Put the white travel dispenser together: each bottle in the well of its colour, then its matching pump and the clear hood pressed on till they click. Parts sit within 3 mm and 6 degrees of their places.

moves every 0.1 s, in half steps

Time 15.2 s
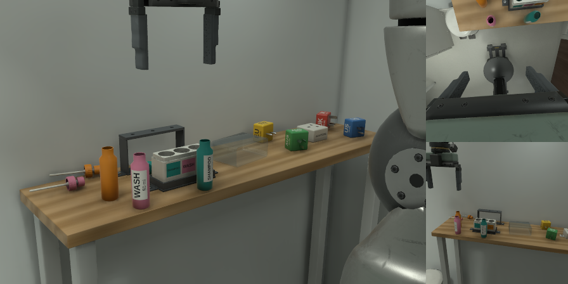C516 R488523421500600500578500562110e538438351

hold
R498494502500498500500
R495484505500494500500
R486496514500488500500
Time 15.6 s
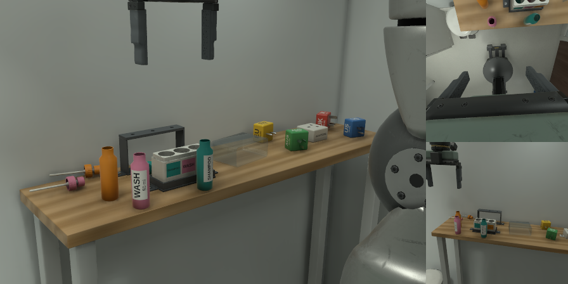C516 R487521422500600500576500565110e538438351

R473524527500482500460
R461554540500474500460
R454578545500466500460
R452590547500462500469
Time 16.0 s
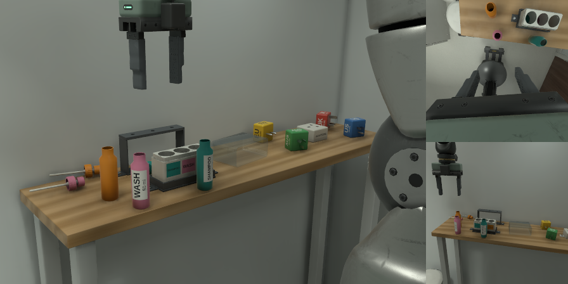C516 R478534431500600499560500580052e529441361

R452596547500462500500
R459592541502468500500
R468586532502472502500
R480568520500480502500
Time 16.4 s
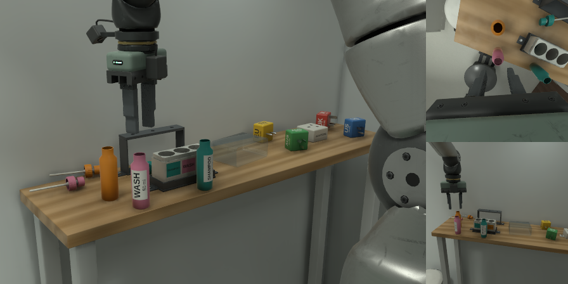C516 R470553439500600499540500592039e517449375

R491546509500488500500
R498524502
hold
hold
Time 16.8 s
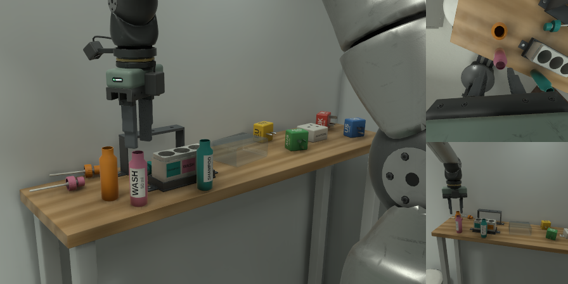C516 R469558440500600500537500593039e515452378

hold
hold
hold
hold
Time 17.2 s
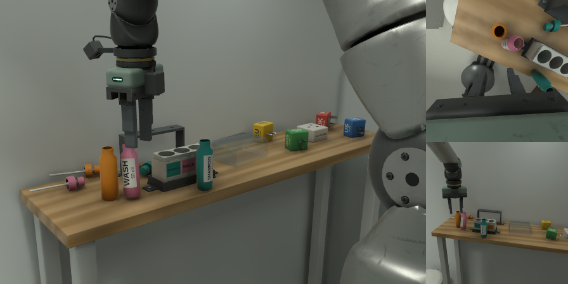C516 R469558440500600500537500593039e515451378

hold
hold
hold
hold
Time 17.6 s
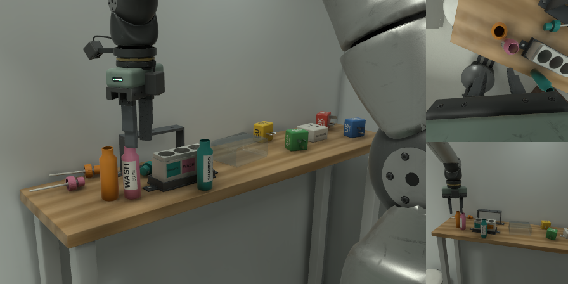C516 R469558440500600500537500593039e515451378

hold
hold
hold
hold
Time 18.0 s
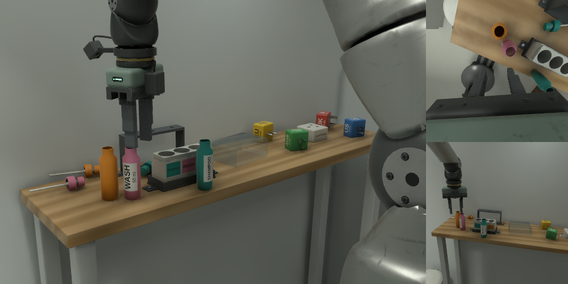C516 R469558440500600500537500593039e515451378

hold
hold
hold
R497490508500494500500
R492480519500484500500
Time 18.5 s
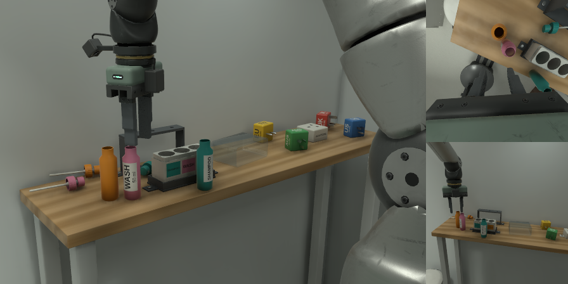C516 R469556441500600500533500594039e515451378

R479484538500472500500
R472496551500466500500
R479512542500472500500
R489520521502484502500
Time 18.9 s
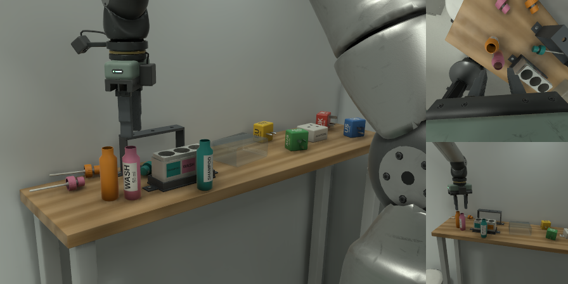C516 R464557449500600500513500599039e513456385

R495514505502494502500
R500504502500498500500
R500500500
hold
R500502500
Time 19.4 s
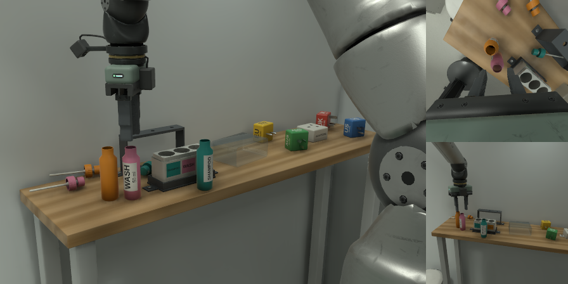C516 R464558450500600500511500599039e512457386

R500514500
R500526500
R500532500
R500530500
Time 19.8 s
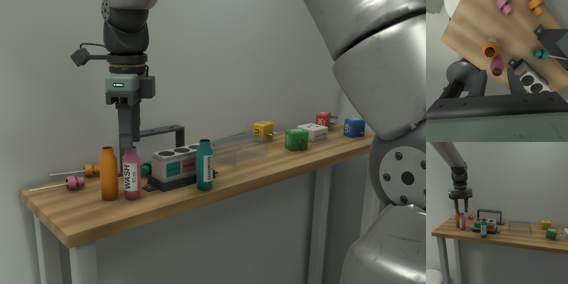C516 R464562450500600500511500599039e511458387

R500520500
R500508500
R500502500
hold
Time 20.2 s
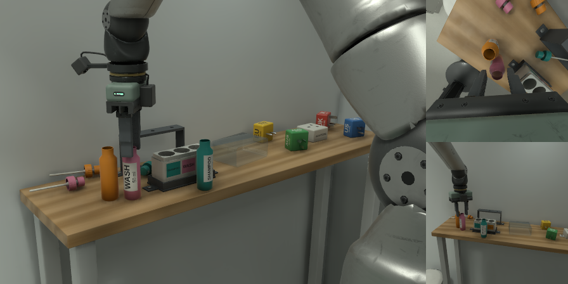C516 R464565450500600500511500599039e510459388

R500500500500500500477
hold
hold
hold
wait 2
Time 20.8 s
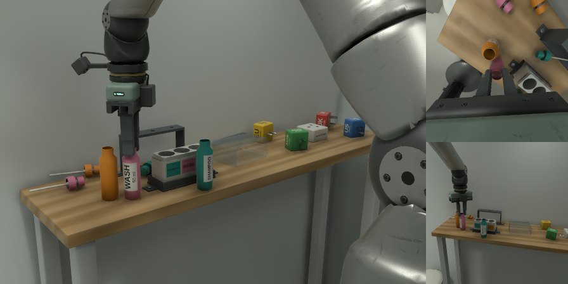C516 R464565450500600500511500599020e510459388

R500486500
R500466502
R502442504500498500500
R509426509500496500500
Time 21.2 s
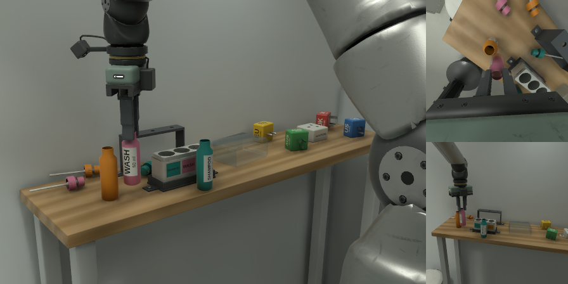C516 R464556451500600500510500599020e512457386

R531428530500488500500
R554440555498482500500
R568456572498478500500
R572470577500478500500
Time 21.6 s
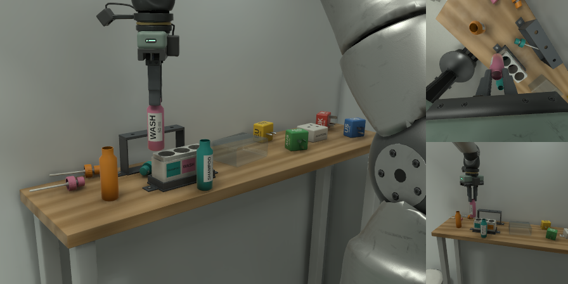C516 R476544463500600499496501600020e519456388

R565490568500480500500
R552508554500484500500
R531520532500490500500
R511526511500494500500
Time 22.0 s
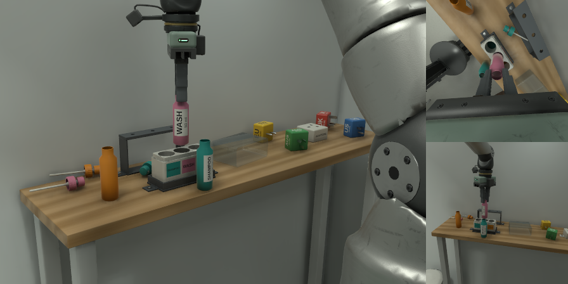C516 R486545472500600499486501599020e523459395

R502518502
hold
hold
hold
R500502500
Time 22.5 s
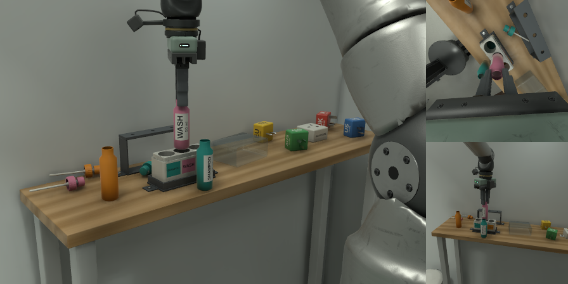C516 R486547473500600499485501599020e523460396

R500506502
R500510502
R500512500
R500514500
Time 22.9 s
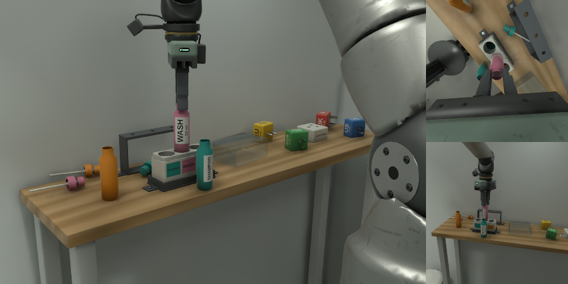C516 R486549473500600499485501599020e523460397

R500514500
R500508500
hold
hold
